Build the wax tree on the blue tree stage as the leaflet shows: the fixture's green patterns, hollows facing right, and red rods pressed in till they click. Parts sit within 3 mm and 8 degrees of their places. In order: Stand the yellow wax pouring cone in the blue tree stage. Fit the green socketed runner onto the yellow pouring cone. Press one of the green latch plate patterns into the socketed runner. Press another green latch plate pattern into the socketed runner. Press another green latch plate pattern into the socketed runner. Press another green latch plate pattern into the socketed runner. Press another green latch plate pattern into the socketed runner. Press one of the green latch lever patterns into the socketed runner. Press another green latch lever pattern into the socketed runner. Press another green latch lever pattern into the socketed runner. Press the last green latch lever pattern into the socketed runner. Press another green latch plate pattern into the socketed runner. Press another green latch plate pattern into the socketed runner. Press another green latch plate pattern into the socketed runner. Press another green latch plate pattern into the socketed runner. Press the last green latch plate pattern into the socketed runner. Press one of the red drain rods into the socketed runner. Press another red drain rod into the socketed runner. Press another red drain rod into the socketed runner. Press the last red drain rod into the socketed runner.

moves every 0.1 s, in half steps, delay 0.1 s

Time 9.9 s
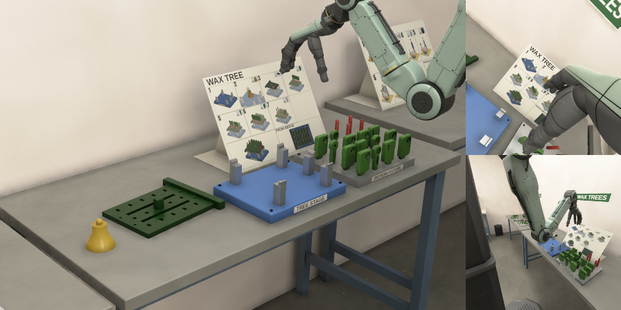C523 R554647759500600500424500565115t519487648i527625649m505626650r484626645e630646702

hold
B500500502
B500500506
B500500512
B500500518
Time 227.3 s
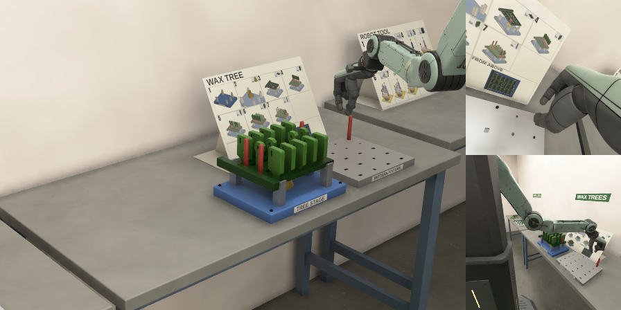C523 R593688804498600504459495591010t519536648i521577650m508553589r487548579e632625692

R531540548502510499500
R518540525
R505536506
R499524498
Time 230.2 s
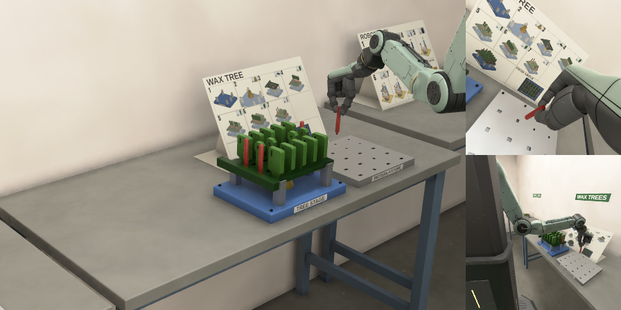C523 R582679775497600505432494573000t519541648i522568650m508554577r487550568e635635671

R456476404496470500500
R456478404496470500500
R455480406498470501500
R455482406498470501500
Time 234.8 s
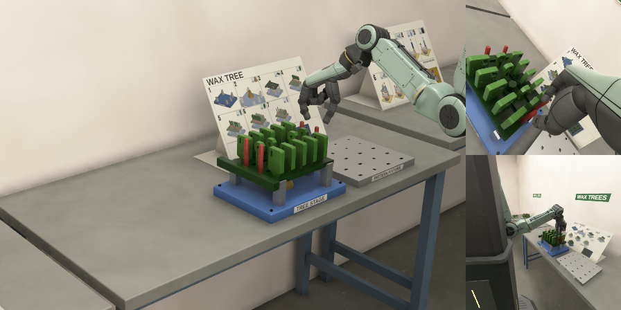C523 R563668731497600501409497541019t519531648i520586649m508553583r487549576e637640654

R544430451m500500503
R547440450i500498500r500500501
R545450453m500500503
R534462463
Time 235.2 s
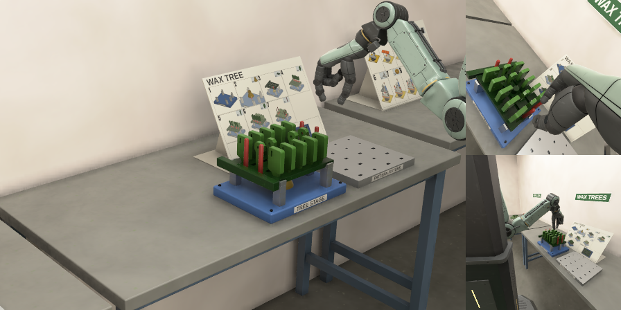C523 R573650721497600502409496541016t519531648i520581650m508552588r487548579e640641649

R524474471
R513488485
hold
hold
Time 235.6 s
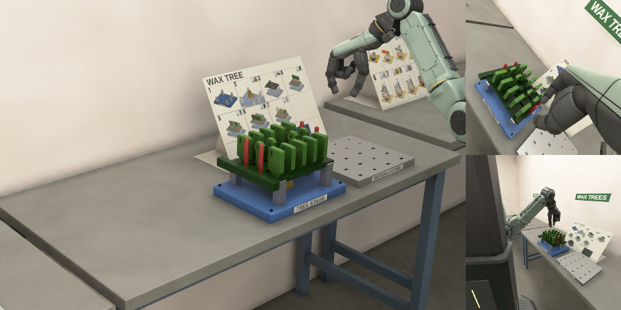C523 R577645715497600502409497541016t519531649i520581650m508552590r487549580e641641647

hold
hold
hold
hold
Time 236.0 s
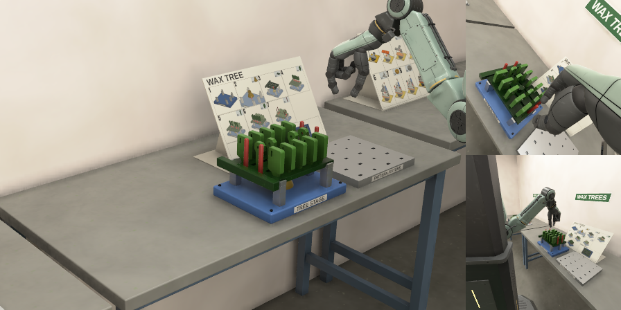C523 R577646715498600501409497541016t519531649i520581650m508552590r487549580e641641647

hold
hold
hold
hold
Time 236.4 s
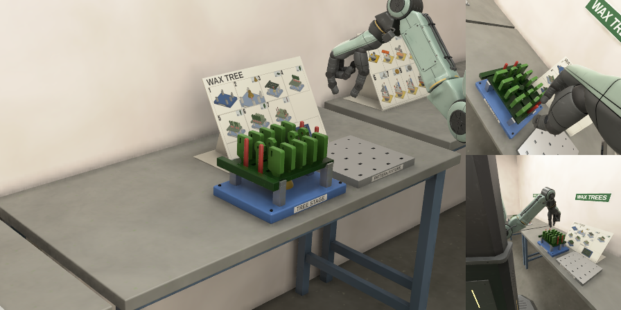C523 R577646715498600501409497541016t519531649i520581650m508552590r487549580e641641647

hold
hold
hold
hold
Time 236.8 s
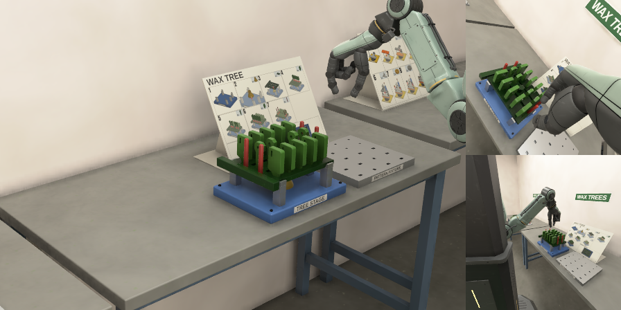C523 R577646715498600501409497541016t519531649i520581650m508552590r487549580e641641647

done
